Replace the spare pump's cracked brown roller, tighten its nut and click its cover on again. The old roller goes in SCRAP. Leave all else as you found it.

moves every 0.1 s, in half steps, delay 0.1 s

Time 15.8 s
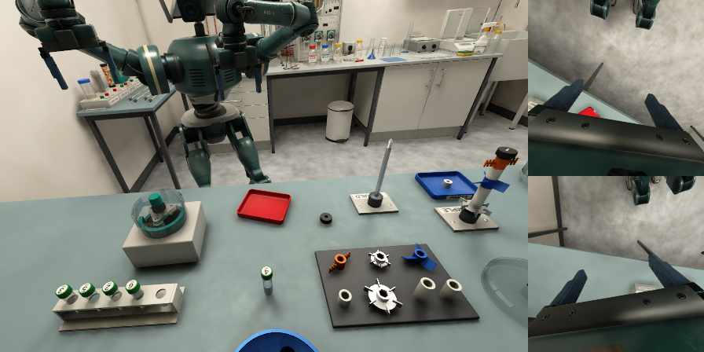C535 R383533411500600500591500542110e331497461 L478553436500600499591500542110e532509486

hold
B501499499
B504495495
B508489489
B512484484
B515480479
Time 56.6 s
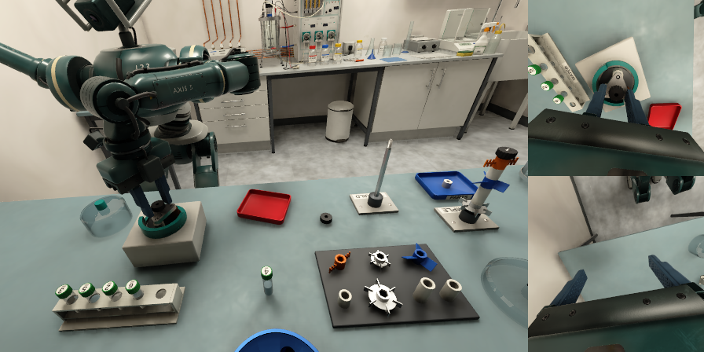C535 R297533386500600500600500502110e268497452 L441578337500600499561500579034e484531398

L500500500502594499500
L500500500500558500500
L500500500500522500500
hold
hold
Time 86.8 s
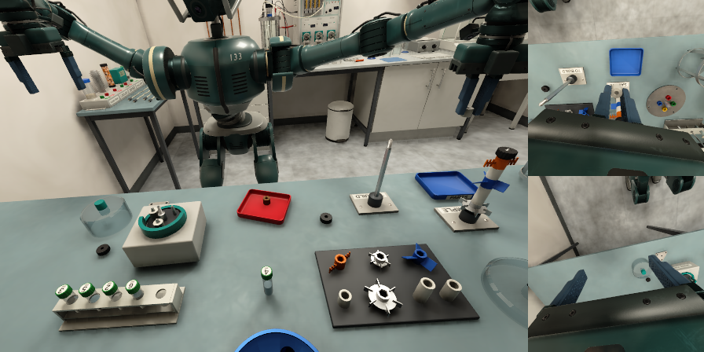C535 R368533401500600500600500504110e339497467 L602551371500600500596500473018e576521437

L395492484501520502500e500496504
L393500484501520502500e495492498
L395500484501520502500
L393500484501520502500
L393502484501518502500
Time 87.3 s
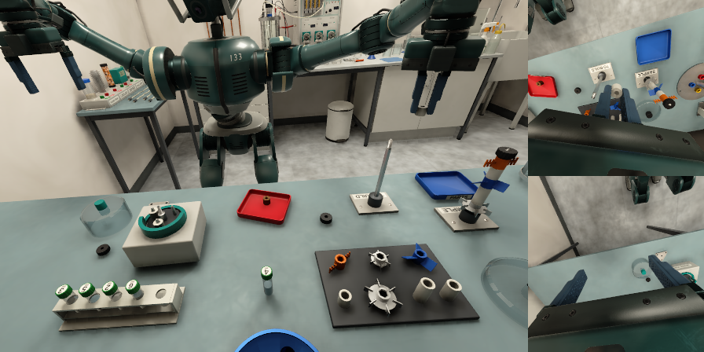C535 R368533401500600500600500504110e339497467 L574548367501600500589499455018e575520437

L392502483501518502500
L394500482501520502500
L395500484498520501500e466488468
L395502484498520501500e461486468
L395506484501520502500e456492464
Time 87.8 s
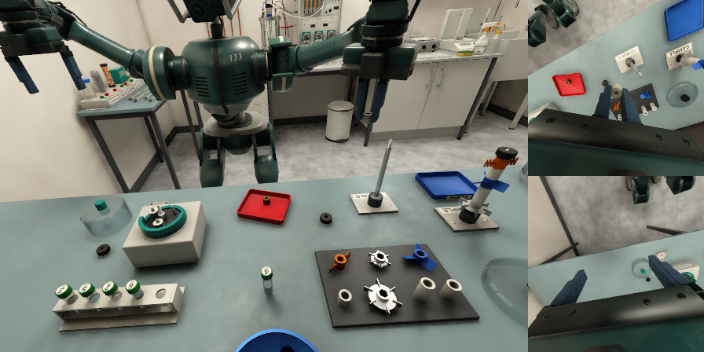C535 R368533400500600500600500504110e339497467 L545548362500600500579500439018e568519429

L399514484501520502500e455498462
L413530487500520500500e464506469
L427546490500522500500
L448566493500522500500
L467576494499520503500
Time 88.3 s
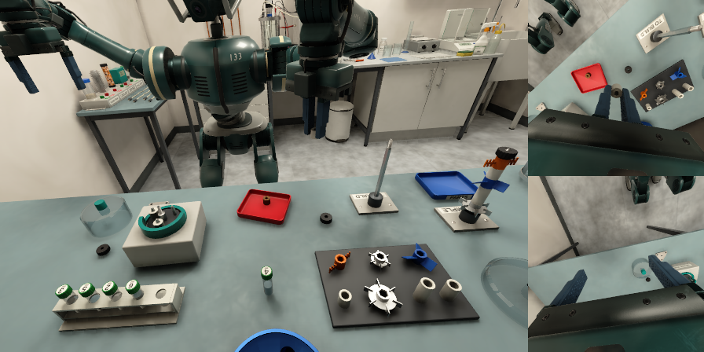C535 R368533401500600500600500504110e339497467 L520554358501600500566500425018e557519419

L484568498499514503500
L496548500500510500500
L498524501
L500508500
hold
